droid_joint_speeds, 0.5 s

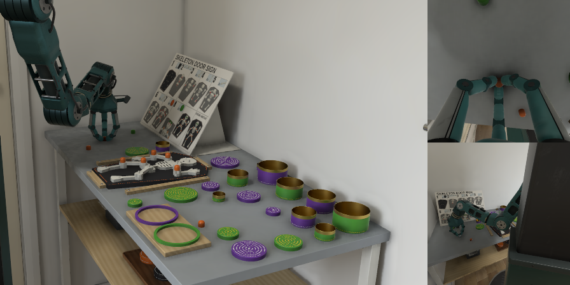R joints -82 21 88 15 -73 157, 120 479 14, 0 0 -100, 26 -97 0, 10, tips 0 -12 151, 12 7 151, -11 7 151. Torso joints 641. Base. Camera 658 -1321 593, -9 95 -30, 99 10 4

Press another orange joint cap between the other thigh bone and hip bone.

[0.09, -0.04, 0.41, -0.01, -0.36, 0.08, 1.00, 0.000, -0.001, 0.002, 0.000, 0.000, 0.000, 0.000, 0.000, 0.000, 0.000, 0.000, 0.000, 0.000]
